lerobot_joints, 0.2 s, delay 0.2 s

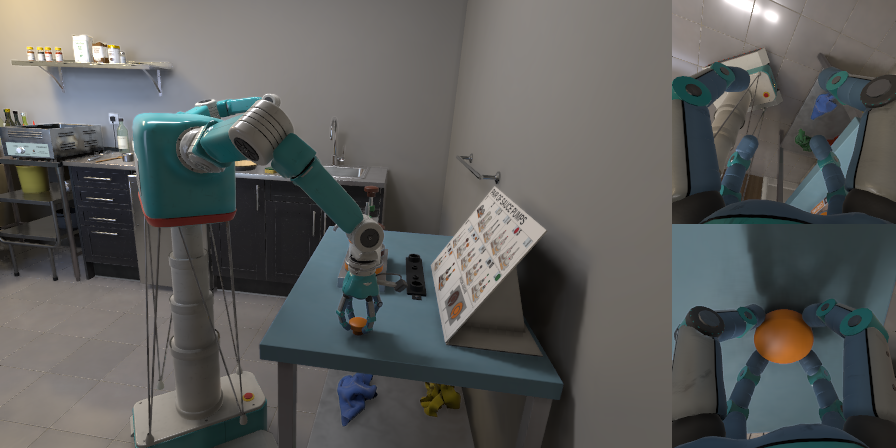R joints 58 105 -105 91 -68 44 -13, 266 -659 28, 0 0 -100, -100 1 0, 42, tips 0 -28 123, 28 0 123, 0 27 124, -27 0 124. L joints 78 82 -60 102 -77 99 68, 435 386 282, 0 0 -100, 88 48 0, 70, tips 0 42 123, 41 0 123, 0 -41 123, -42 0 123. Torso joints 509. Base. Camera -171 -1313 500, 47 83 -29, 88 -48 4
{"right_j1.pos": 58.3, "right_j2.pos": 105.1, "right_j3.pos": -105.2, "right_j4.pos": 91.3, "right_j5.pos": -68.1, "right_j6.pos": 43.9, "right_j7.pos": -12.9, "right_grip.pos": 33, "right_thumb_x.pos": 0.0, "right_thumb_y.pos": -28.1, "right_thumb_z.pos": 123.3, "right_index_x.pos": 27.8, "right_index_y.pos": 0.0, "right_index_z.pos": 123.4, "right_middle_x.pos": 0.0, "right_middle_y.pos": 27.1, "right_middle_z.pos": 123.8, "right_ring_x.pos": -27.2, "right_ring_y.pos": 0.0, "right_ring_z.pos": 123.7, "left_j1.pos": 78.1, "left_j2.pos": 81.9, "left_j3.pos": -59.6, "left_j4.pos": 102.1, "left_j5.pos": -77.4, "left_j6.pos": 99.4, "left_j7.pos": 68.1, "left_grip.pos": 55, "left_thumb_x.pos": 0.0, "left_thumb_y.pos": 41.6, "left_thumb_z.pos": 122.8, "left_index_x.pos": 41.2, "left_index_y.pos": 0.0, "left_index_z.pos": 122.7, "left_middle_x.pos": 0.0, "left_middle_y.pos": -41.5, "left_middle_z.pos": 122.9, "left_ring_x.pos": -41.7, "left_ring_y.pos": 0.0, "left_ring_z.pos": 122.9, "t1.pos": 509.0, "forward.pos": 0.0, "left.pos": 0.0, "turn_left.pos": 0.0}

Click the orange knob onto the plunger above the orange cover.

{"right_j1.pos": 58.9, "right_j2.pos": 106.0, "right_j3.pos": -104.7, "right_j4.pos": 92.1, "right_j5.pos": -68.6, "right_j6.pos": 44.9, "right_j7.pos": -12.4, "right_grip.pos": 17, "right_thumb_x.pos": 0.0, "right_thumb_y.pos": 6.2, "right_thumb_z.pos": 102.8, "right_index_x.pos": -17.4, "right_index_y.pos": 0.0, "right_index_z.pos": 90.7, "right_middle_x.pos": 0.0, "right_middle_y.pos": -18.0, "right_middle_z.pos": 90.0, "right_ring_x.pos": 15.7, "right_ring_y.pos": 0.0, "right_ring_z.pos": 91.7, "left_j1.pos": 78.1, "left_j2.pos": 82.0, "left_j3.pos": -59.6, "left_j4.pos": 102.1, "left_j5.pos": -77.4, "left_j6.pos": 99.4, "left_j7.pos": 68.1, "left_grip.pos": 55, "left_thumb_x.pos": 0.0, "left_thumb_y.pos": 41.3, "left_thumb_z.pos": 122.8, "left_index_x.pos": 41.5, "left_index_y.pos": 0.0, "left_index_z.pos": 122.8, "left_middle_x.pos": 0.0, "left_middle_y.pos": -41.8, "left_middle_z.pos": 122.9, "left_ring_x.pos": -41.6, "left_ring_y.pos": 0.0, "left_ring_z.pos": 123.0, "t1.pos": 509.0, "forward.pos": -0.2, "left.pos": 0.0, "turn_left.pos": 0.0}
